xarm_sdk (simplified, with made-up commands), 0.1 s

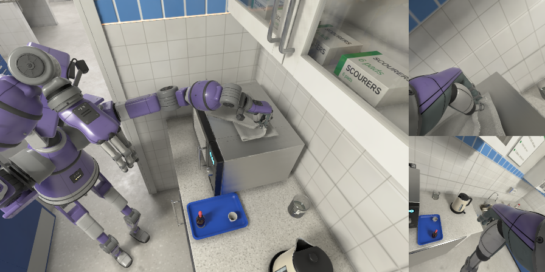R 420 18 1457, 0 0 -100, 100 0 0, 96, tips 15 -12 123, 21 106 124, 4 106 125, -13 107 122. L 658 517 1241, 18 18 -97, -70 -67 -25, 0, tips 17 -38 125, 22 -53 126, 8 -51 125, -12 -47 122. Camera 774 -155 1857, -35 59 -73, 86 51 0
right.set_servo_cartesian([420.0, 17.8, 1456.6, -180.0, 0.0, 90.0])
right.set_gripper_position(850)
right.move_thumb(14.9, -12.0, 123.1)
right.move_index(21.1, 105.6, 124.2)
right.move_middle(3.9, 106.3, 125.3)
right.move_ring(-12.6, 106.7, 121.6)
left.set_servo_cartesian([658.2, 516.7, 1241.4, -165.3, 0.0, -46.5])
left.set_gripper_position(0)
left.move_thumb(16.8, -38.1, 124.9)
left.move_index(21.8, -52.9, 126.4)
left.move_middle(7.9, -50.7, 124.5)
left.move_ring(-12.3, -46.9, 121.9)

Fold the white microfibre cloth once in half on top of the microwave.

right.set_servo_cartesian([419.9, 17.9, 1456.6, -180.0, 0.0, 90.0])
left.set_servo_cartesian([638.0, 505.9, 1273.4, -164.8, -0.1, -46.0])
left.move_thumb(21.2, -83.4, 97.5)
left.move_index(18.2, -23.5, 111.0)
left.move_middle(4.6, -38.7, 117.5)
